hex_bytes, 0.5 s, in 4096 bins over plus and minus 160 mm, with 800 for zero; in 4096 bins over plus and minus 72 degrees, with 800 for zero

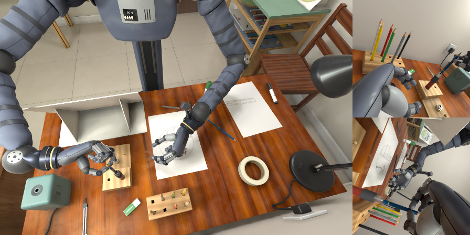R -179 522 130, 80 36 -48, 53 -5 85, 0, tips 18 36 106, 19 54 108, 7 44 68, -10 41 60, -21 40 55. L -60 605 210, -89 43 -13, -14 0 99, 33, tips 15 -23 124, 24 -71 125, 6 -71 125, -10 -40 66, -21 -39 60. Base. Camera 708, 2 86 51, 100 -3 0

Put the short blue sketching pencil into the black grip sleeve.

80580D817800800800FF3800800800800800800800800800800800800800800800800800800800800800A78800800800800800800800800800800800800800800800800800800
